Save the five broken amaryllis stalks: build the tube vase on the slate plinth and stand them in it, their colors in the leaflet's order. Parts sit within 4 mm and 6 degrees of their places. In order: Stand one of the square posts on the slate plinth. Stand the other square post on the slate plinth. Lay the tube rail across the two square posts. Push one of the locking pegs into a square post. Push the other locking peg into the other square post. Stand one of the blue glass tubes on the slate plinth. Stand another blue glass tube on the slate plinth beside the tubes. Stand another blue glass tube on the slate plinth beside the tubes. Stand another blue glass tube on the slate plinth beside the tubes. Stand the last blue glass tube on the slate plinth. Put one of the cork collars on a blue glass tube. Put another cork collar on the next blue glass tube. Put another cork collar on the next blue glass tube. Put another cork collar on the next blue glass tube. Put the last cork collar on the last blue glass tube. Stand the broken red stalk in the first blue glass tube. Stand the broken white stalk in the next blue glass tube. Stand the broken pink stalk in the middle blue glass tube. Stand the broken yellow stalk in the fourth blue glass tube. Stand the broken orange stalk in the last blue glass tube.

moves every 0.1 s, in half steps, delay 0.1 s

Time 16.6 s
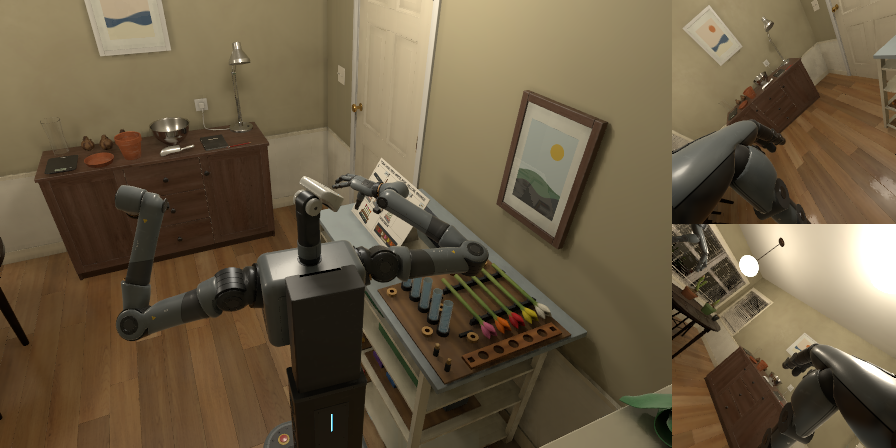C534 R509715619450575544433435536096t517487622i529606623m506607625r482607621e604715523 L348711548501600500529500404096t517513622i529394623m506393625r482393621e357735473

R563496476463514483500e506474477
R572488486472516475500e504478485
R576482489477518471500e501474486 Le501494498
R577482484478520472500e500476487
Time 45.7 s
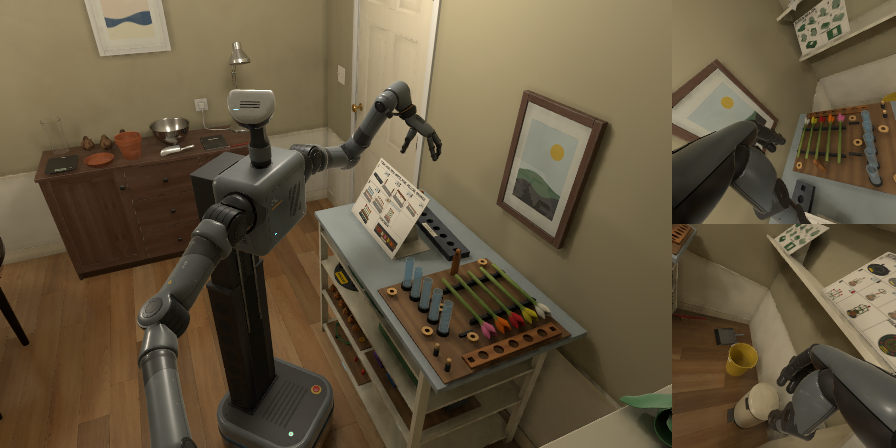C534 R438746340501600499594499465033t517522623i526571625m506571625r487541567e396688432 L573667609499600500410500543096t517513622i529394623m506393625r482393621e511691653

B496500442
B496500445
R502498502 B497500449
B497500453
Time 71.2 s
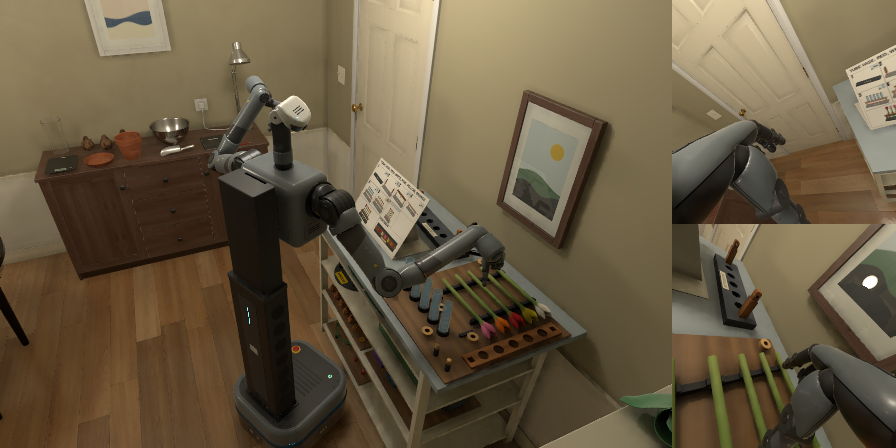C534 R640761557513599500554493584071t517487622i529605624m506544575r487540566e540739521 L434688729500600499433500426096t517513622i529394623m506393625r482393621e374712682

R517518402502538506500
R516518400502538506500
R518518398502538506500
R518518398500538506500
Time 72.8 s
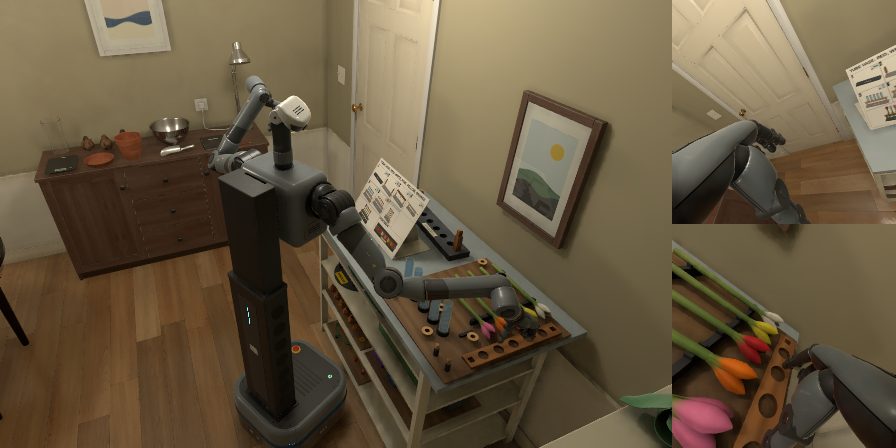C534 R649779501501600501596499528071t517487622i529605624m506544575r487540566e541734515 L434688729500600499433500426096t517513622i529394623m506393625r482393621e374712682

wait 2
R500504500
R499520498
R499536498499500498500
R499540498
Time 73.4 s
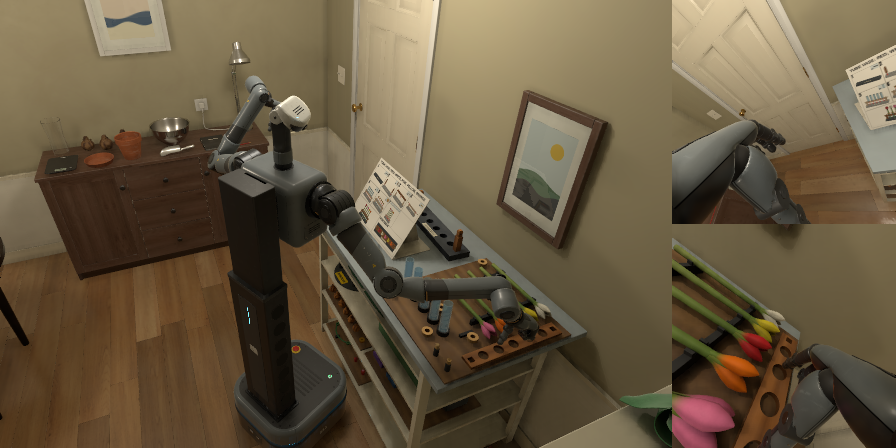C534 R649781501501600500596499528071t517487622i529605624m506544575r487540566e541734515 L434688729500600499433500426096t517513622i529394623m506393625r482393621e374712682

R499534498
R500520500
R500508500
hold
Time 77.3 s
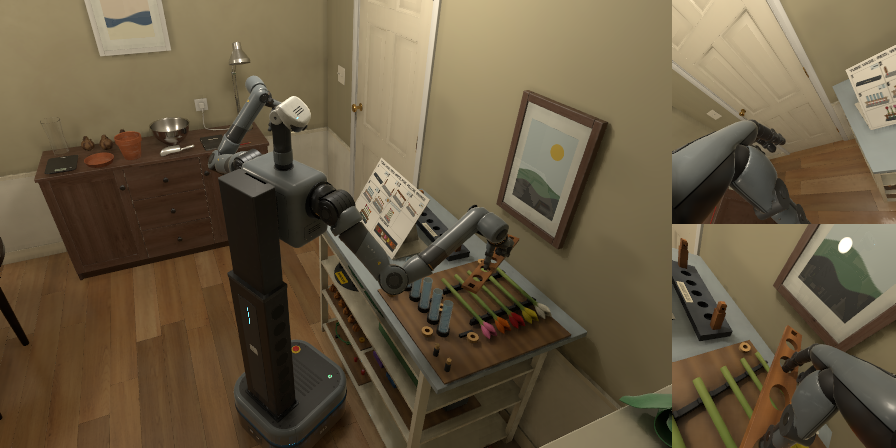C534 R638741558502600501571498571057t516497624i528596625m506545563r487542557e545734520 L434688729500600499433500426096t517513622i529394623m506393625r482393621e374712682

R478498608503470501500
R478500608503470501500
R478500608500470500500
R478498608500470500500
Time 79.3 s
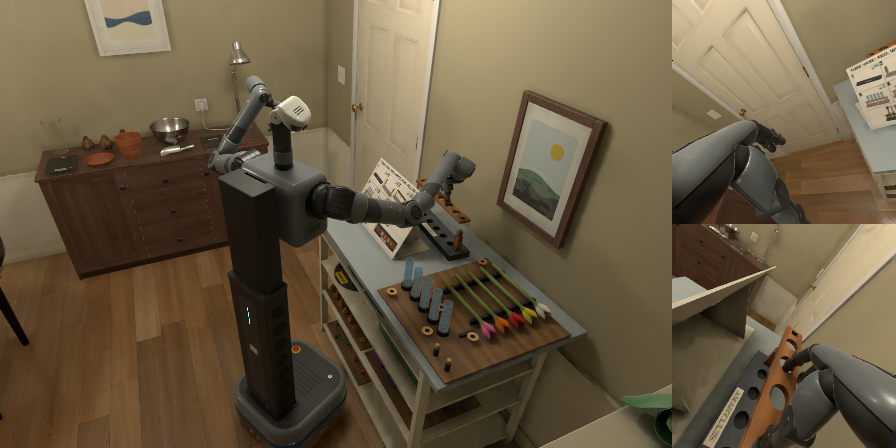C534 R615746669499600501478499598057t517497624i528596625m506545563r486543557e562714584 L434689730500600499433500426096t517513622i529394623m506393625r482393621e374712682

hold
hold
Rt502529501
hold
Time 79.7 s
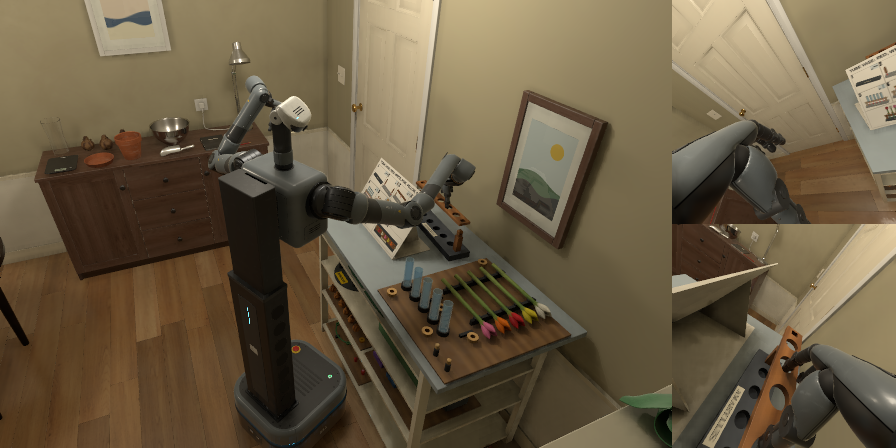C534 R616748669499600501478499598057t517497624i528596625m506545563r486543557e562715584 L434688729500600499433500426096t517513622i529394623m506393625r482393621e374712682

hold
R499502498
R497512497501500497500
R497524497
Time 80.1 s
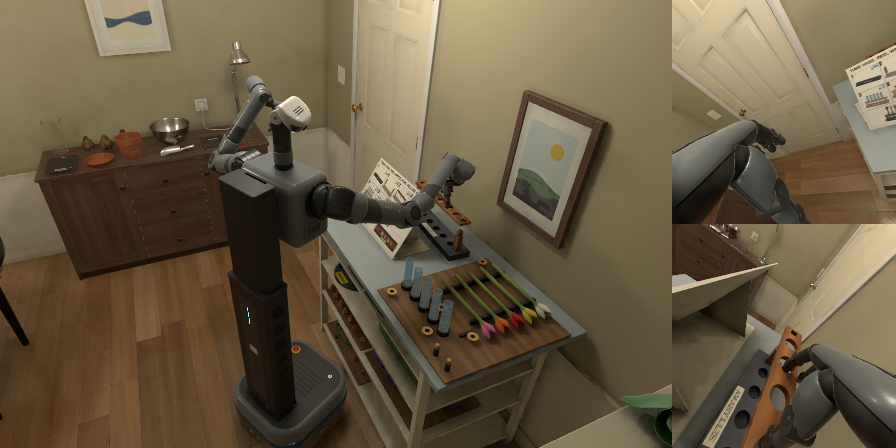C534 R616748669499600501478499598057t515497624i528596625m506545563r486543557e562715584 L434688729500600499433500426096t517513622i529394623m506393625r482393621e374712682

R497528497501500497500t505529501
R499524496
R499518498
R501512502
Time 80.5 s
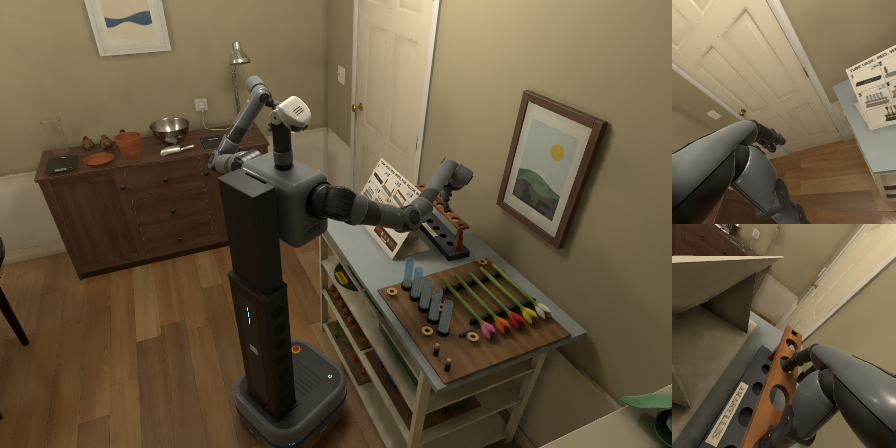C534 R615753668501600502478498598057t516497624i528596625m506545563r486543557e561718582 L434688729500600499433500426096t517513622i529394623m506393625r482393621e374712682

R501512504
R501510504
R499510503502500499500
R498510501
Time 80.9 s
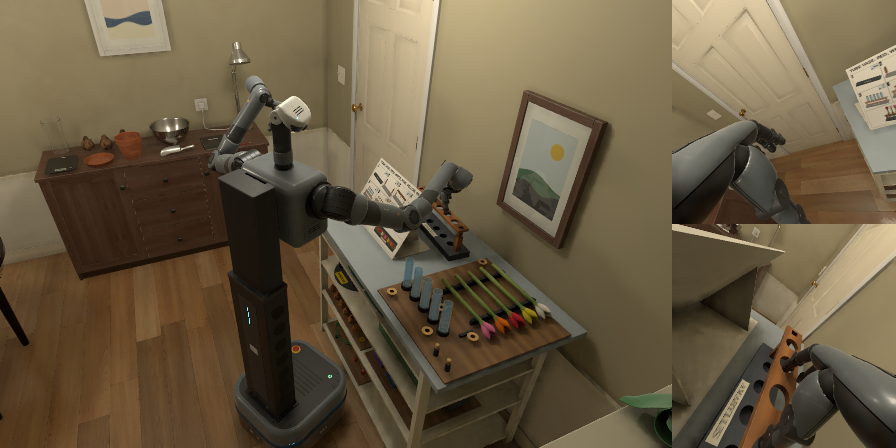C534 R616756669501600502478498598057t517497624i528596625m506545563r486543557e561718583 L434688729500600499433500426096t517513622i529394623m506393625r482393621e374712682

R499510498
R500510500
R500506500
hold
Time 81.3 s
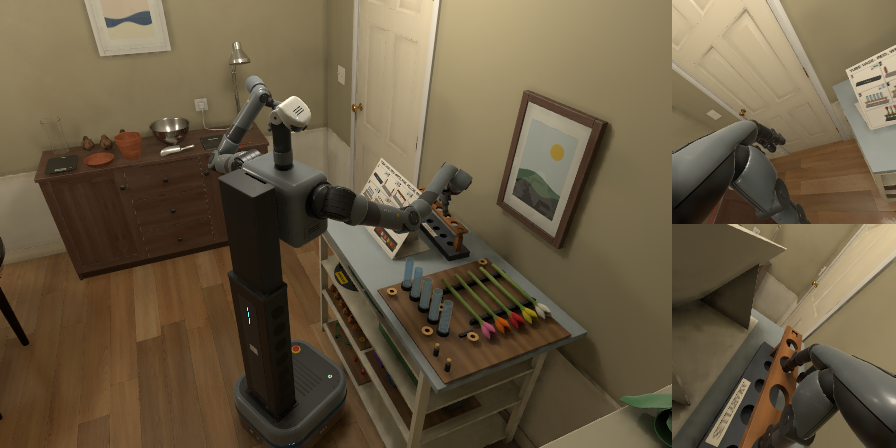C534 R615759669502600503479498598057t517497624i528596625m506545563r486543557e560719583 L434688729500600499433500426096t517513622i529394623m506393625r482393621e374712682

hold
hold
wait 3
R500510500
R499518498
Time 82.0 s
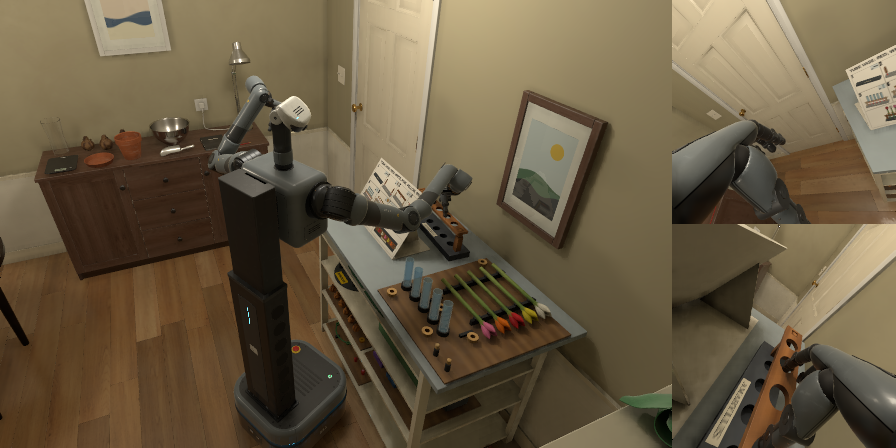C534 R616759669502600503479498598057t517497624i528596625m506545563r486543557e560719583 L434688729500600499433500426096t517513622i529394623m506393625r482393621e374712682

R499522498
R500520500
R500514500
hold
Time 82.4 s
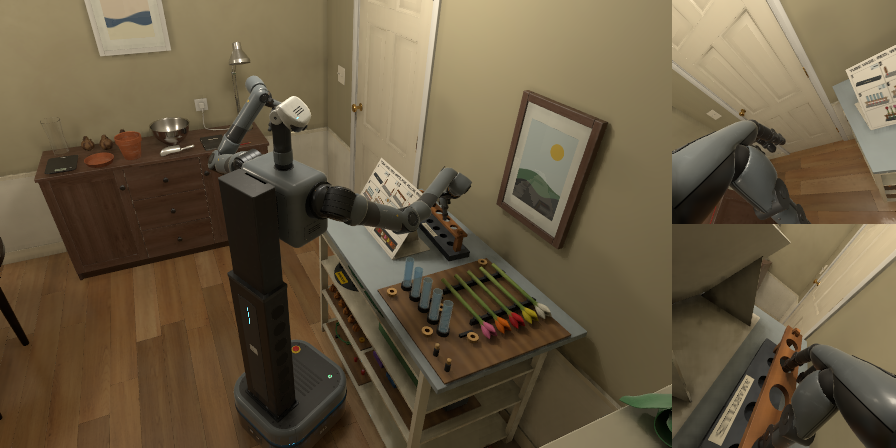C534 R616763669501600503479498598057t517497624i528596625m506545563r486543557e560720583 L434688729500600499433500426096t517513622i529394623m506393625r482393621e374712682

hold
Rt502515501i499486501
Rt500499500i500499500
Ri500501500
Rt500498500i500501500
Rt500499500i500502500
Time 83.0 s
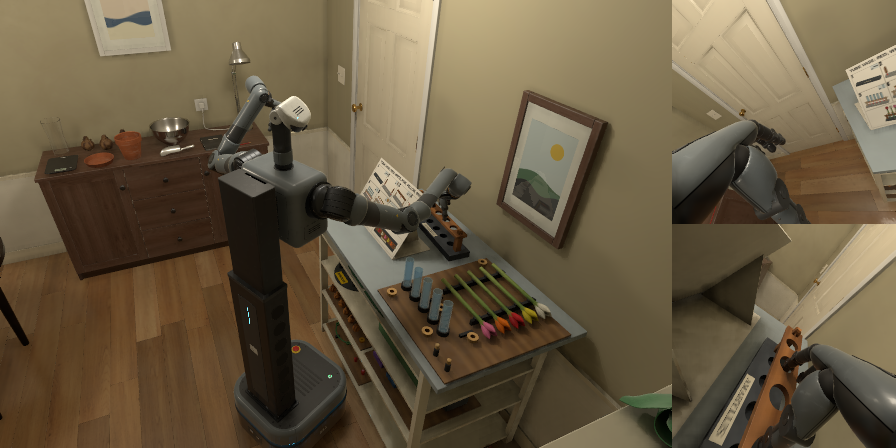C534 R616764669502600503479498598060t517494623i528598625m506545563r486543557e559720583 L434688729500600499433500426096t517513622i529394623m506393625r482393621e374712682

Rt500498500i500502501
Rt500494499i500506499m500499504r500499504
Rm500500506r500499505
Rm500500506r500499505
Ri500501500m500500506r500499505
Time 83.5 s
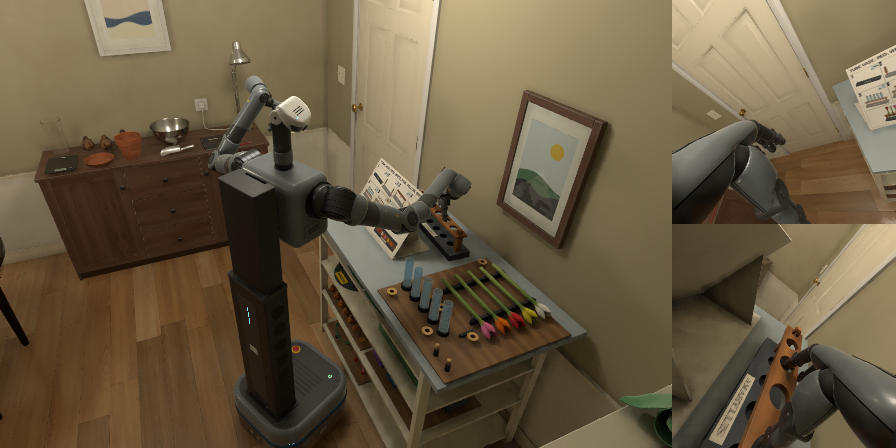C534 R616764669502600503479498598068t517489623i529604624m506544567r487542560e559720583 L434688729500600499433500426096t517513622i529394623m506393625r482393621e374712682

Rm500500505r500499504
Rm500499504r500499504
hold
Rm500500502
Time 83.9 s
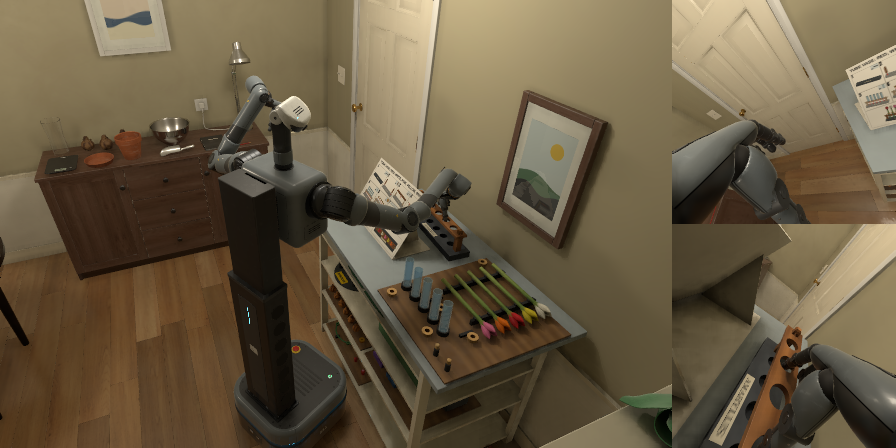C534 R616764669502600503479498598069t517488622i529605624m506544574r487541566e559720583 L434688729500600499433500426096t517513622i529394623m506393625r482393621e374712682

Rm500500501
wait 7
R500492500
R500476500
R500468500
R500468500
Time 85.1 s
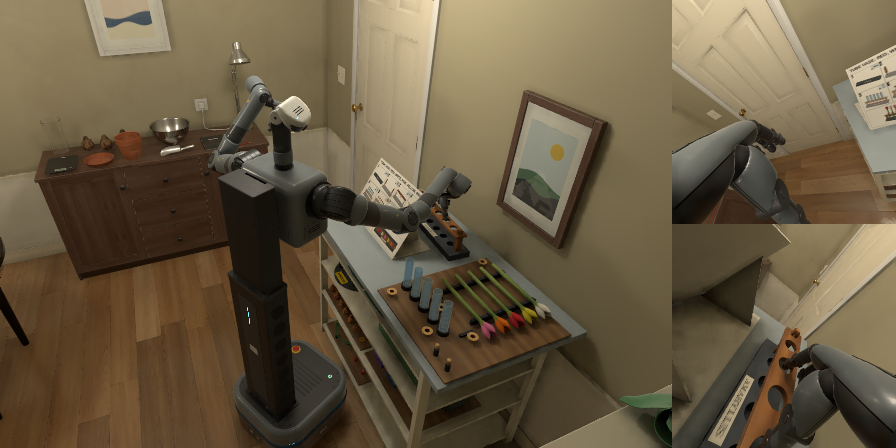C534 R616762669502600503478498598069t517488622i529605624m506544575r487541566e560720583 L434688729500600499433500426096t517513622i529394623m506393625r482393621e374712682

R500478500
R500490500
hold
hold
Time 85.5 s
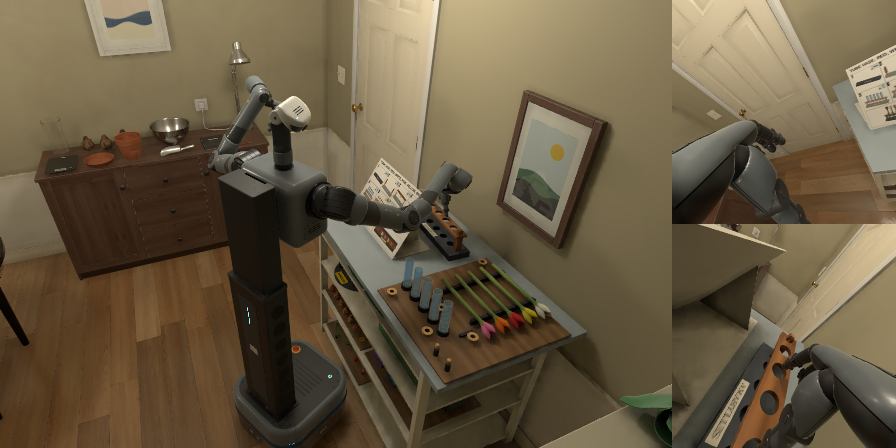C534 R615757669502600503479498598069t517488622i529605624m506544575r487541566e560719583 L434688729500600499433500426096t517513622i529394623m506393625r482393621e374712682

hold
Rm500500504
Ri500501500m500505522
Rt500499500m500529543
Ri500502499m500552543
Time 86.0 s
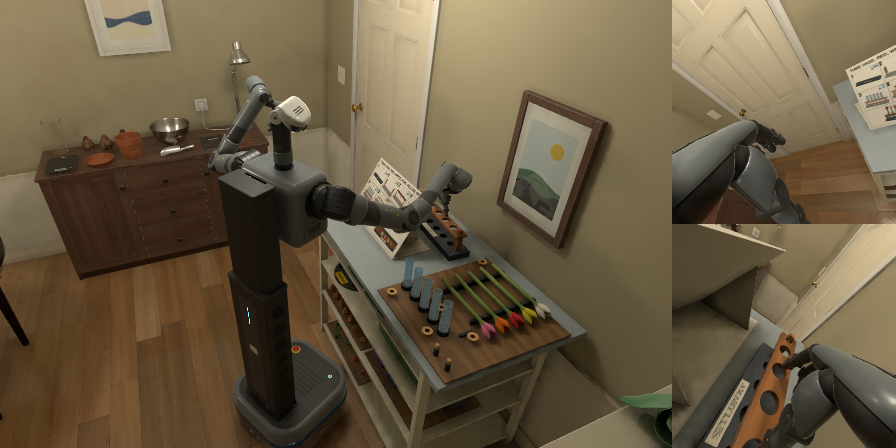C534 R616757669502600503479498598070t517488622i529604624m506545589r487541566e560719583 L434688729500600499433500426096t517513622i529394623m506393625r482393621e374712682

Rm500553527
Rm500538508
Rm500519500
Rm500508499
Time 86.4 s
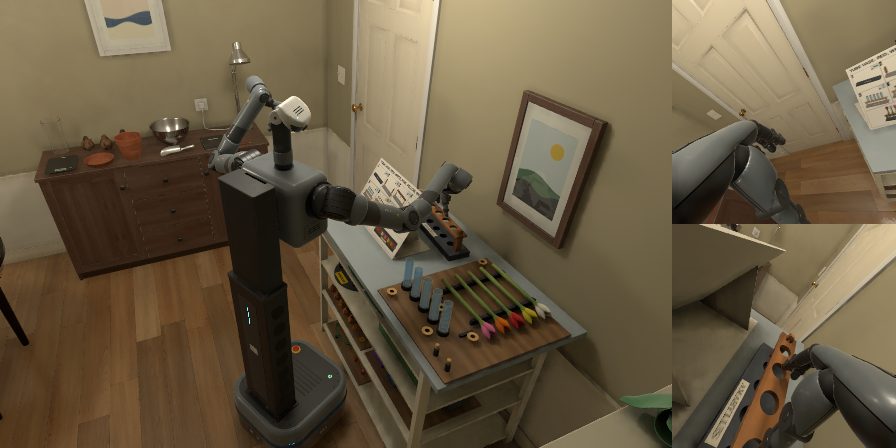C534 R616757669502600503479498598096t517487622i529603625m506602625r487541566e560719583 L434688729500600499433500426096t517513622i529394623m506393625r482393621e374712682

R499494498t500503501i500499500m500498499
R500476496t500508502i499494500m500490500
R501456487503502503500t500511502i499490500m500488500
R500448455512504508500t500511501i499491499m500488500
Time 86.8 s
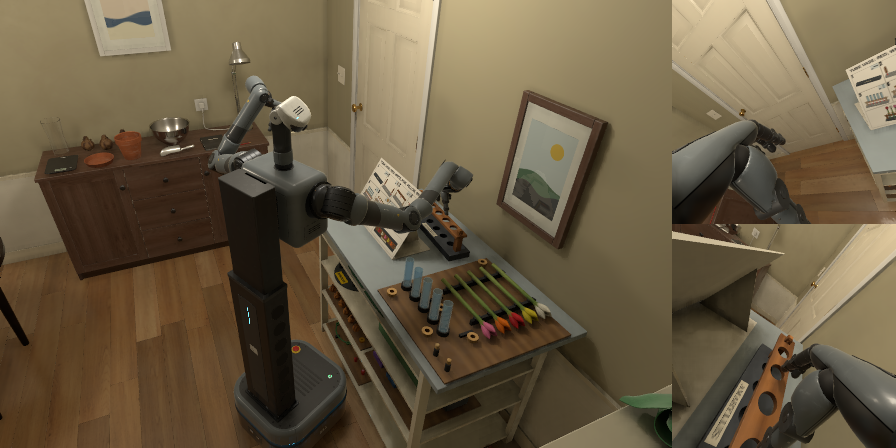C534 R616754668501600503479497598090t517492623i528598626m506600624r487541566e561719582 L434688729500600499433500426096t517513622i529394623m506393625r482393621e374712682

R501454421517506513500t500511500i499491499m500488500
R502472397523506515500t500510500i499489500m500488500
R503490386523508515500t500510500i499488500m500488500
R505502385519510512500t500510500i499488500m500488500
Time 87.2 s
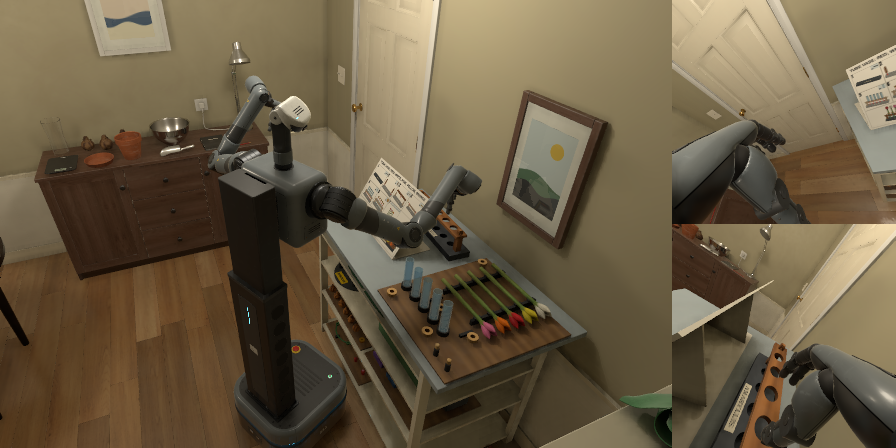C534 R616746651493598517484482597062t517506624i527585625m506585625r487541566e561725568 L434688729500600499433500426096t517513622i529394623m506393625r482393621e374712682

R505502387516512509500t500509500i499488500m500488500
R503502388513512506500t500509500i499490500m500489500
R505502387511514502500t500509500i500495500m500495500
R505502387509514501500t500510500i500497500m500496500e460528432
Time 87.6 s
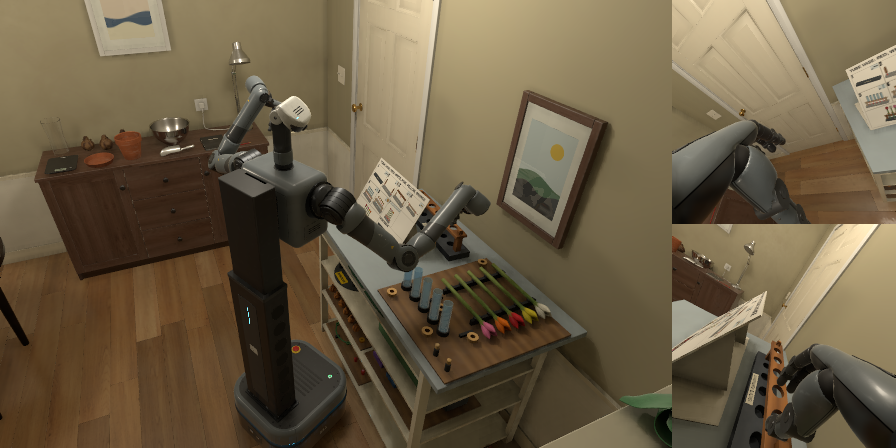C534 R617746627491595529494470595037t517517624i526571625m506571625r487541566e555735548 L434688729500600499433500426096t517513622i529394623m506393625r482393621e374712682

R505502387506514500500t500505499i500495499m500496499e458522439
R502502389506514498500t500501500i500499500m500499500
R500500389503514497500t500503499i500499500m500499500
R496500391500512496500t500502500i500501500m500501500
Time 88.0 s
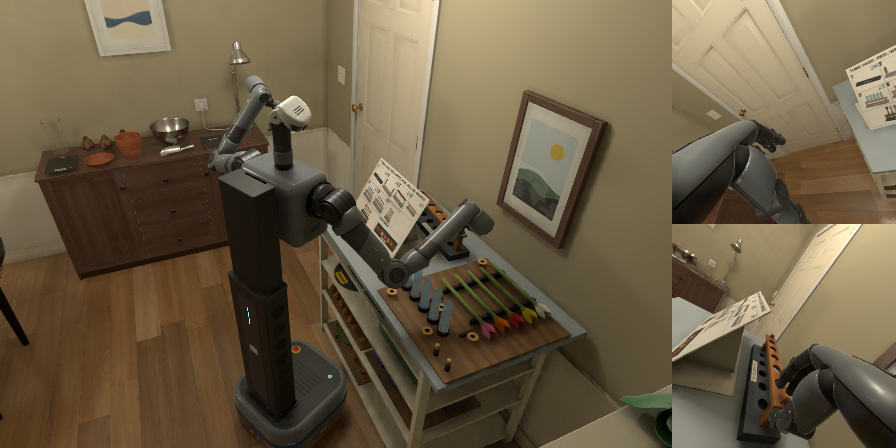C534 R618746603497594535504465594028t517523624i525568624m506568624r487541566e546740534 L434688729500600499433500426096t517513622i529394623m506393625r482393621e374712682

R493500389500512494500i500501500
R491502390497514492500
R490500391495514493500
R488500392495512493500
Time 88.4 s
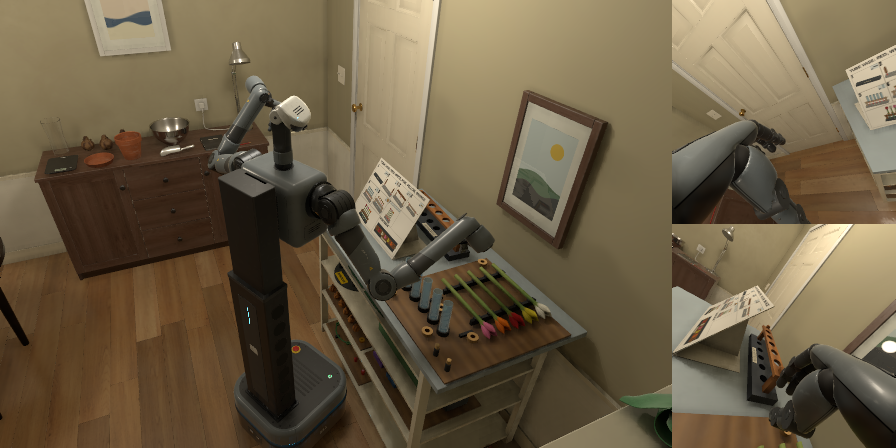C534 R617746579505594534512465593027t517525624i525569625m506568624r487541566e536742521 L434688729500600499433500426096t517513622i529394623m506393625r482393621e374712682

R486500392495512491500
R484500393493512492500
R480500394493512492500
R478500395490512491500
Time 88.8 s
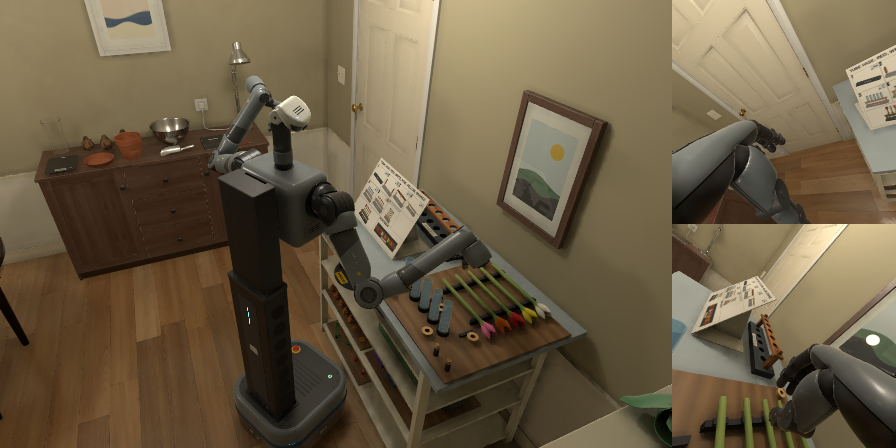C534 R614746555515594530519468593027t517525624i525569625m506568624r487541566e526742512 L434688729500600499433500426096t517513622i529394623m506393625r482393621e374712682

R476500394490512489500
R472500395488512490500e454500479
R468500397486510490500
R467500399486510490500
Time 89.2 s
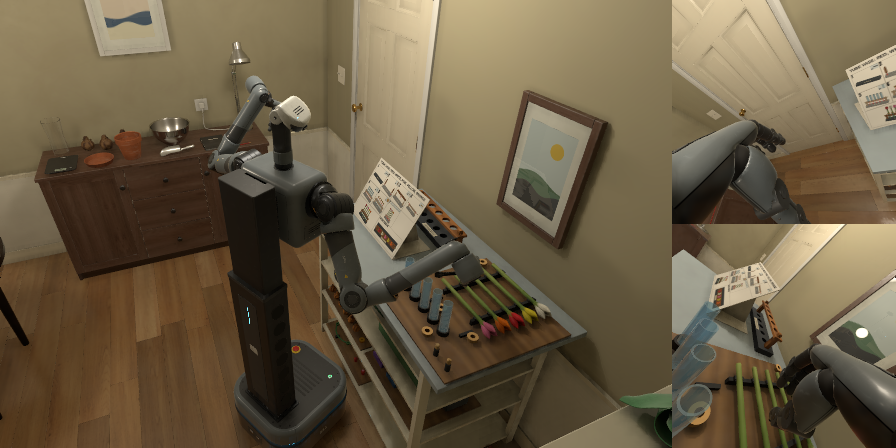C534 R608746532525595520525474593027t517525624i526569625m506568624r487541566e515742506 L434688729500600499433500426096t517513622i529394623m506393625r482393621e374712682

R465500400484510491500
R461500401481510490500
R460500402481508488500
R457502401481508488500
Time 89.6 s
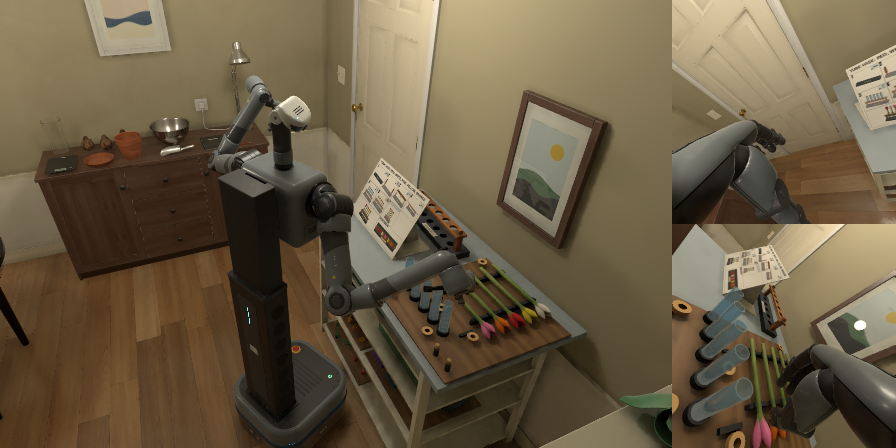C534 R600746510533594506530483594027t517525624i526569625m506568624r487541566e504741502 L434688729500600499433500426096t517513622i529394623m506393625r482393621e374712682

R456502403479508491500
R456508405479510491500
R458522409479508491500
R467550427484506491500
